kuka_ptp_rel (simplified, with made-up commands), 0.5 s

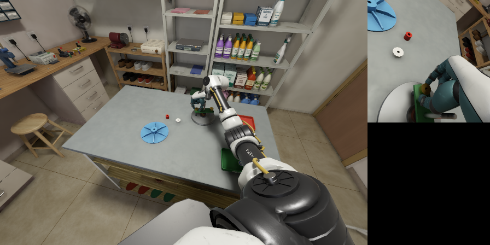R joints 39 39 69 55 -82 -39, 561 -473 920, -1 -1 -100, 89 47 -1, 13, tips 16 27 124, 15 66 125, 7 45 63, -10 42 56, -22 42 51. Torso joints 358. Base. Head -33 45. Camera 75 -50 1460, 57 -38 -73, -54 -84 1

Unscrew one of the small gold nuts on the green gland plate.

PTP_REL {A1 -5.75, A2 -12.34, A3 11.12, A4 -45.78, A5 0.67, A6 43.18}
GRIP(16.1)
SET_thumb({thumb_x -1.2, thumb_y 0.0, thumb_z 0.0})
SET_middle({middle_x 0.0, middle_y -2.4, middle_z 9.6})
SET_ring({ring_x 0.2, ring_y -1.6, ring_z 5.1})
SET_little({little_x 0.7, little_y -3.1, little_z 6.3})
